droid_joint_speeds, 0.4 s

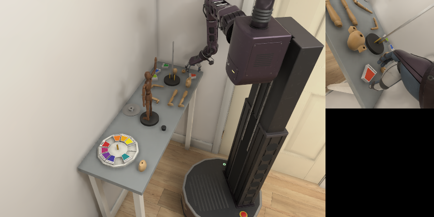R joints -17 88 -80 93 -66 -46 160, 124 -510 53, -3 -17 -99, 99 -16 0, 54, tips 12 6 105, 20 72 106, 5 72 106, -8 34 56, -18 33 50. Torso joints 821. Base. Camera 524 833 1042, -11 -72 -69, -99 15 0

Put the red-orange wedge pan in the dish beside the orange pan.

[0.00, -0.04, 0.01, -0.03, 0.00, 0.01, -0.01, 0.33, 0.000, 0.000, 0.000, 0.000, 0.000, 0.000, 0.000, 0.000, 0.000, 0.000, 0.000, 0.000, 0.000, 0.000, 0.000, 0.000, 0.000, 0.000, 0.000]
